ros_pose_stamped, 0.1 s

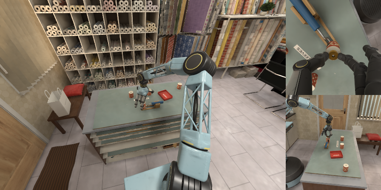R 768 -30 963, -3 2 -100, -75 66 4, 22, tips 0 -24 175, 30 94 176, 0 21 177, -30 94 176. Base. Camera 22 180 1692, 74 -21 -64, -27 -96 0
pose: {position: {x: 0.7678, y: -0.0296, z: 0.9633}, orientation: {x: 0.410, y: -0.912, z: -0.017, w: 0.008}}
gripper: {position: 0.0223}
thumb: {thumb_x: 0.0000, thumb_y: -0.0242, thumb_z: 0.1747}
index: {index_x: 0.0303, index_y: 0.0941, index_z: 0.1762}
middle: {middle_x: 0.0000, middle_y: 0.0214, middle_z: 0.1770}
ring: {ring_x: -0.0303, ring_y: 0.0941, ring_z: 0.1762}
base: {forward: 0.0000, left: 0.0000, turn_left: 0.000}

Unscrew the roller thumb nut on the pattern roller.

pose: {position: {x: 0.7682, y: -0.0300, z: 0.9642}, orientation: {x: 0.598, y: -0.801, z: -0.015, w: 0.012}}
gripper: {position: 0.0069}
thumb: {thumb_x: 0.0000, thumb_y: -0.0025, thumb_z: 0.1656}
index: {index_x: 0.0303, index_y: 0.0942, index_z: 0.1762}
middle: {middle_x: 0.0000, middle_y: -0.0111, middle_z: 0.1620}
ring: {ring_x: -0.0303, ring_y: 0.0951, ring_z: 0.1763}
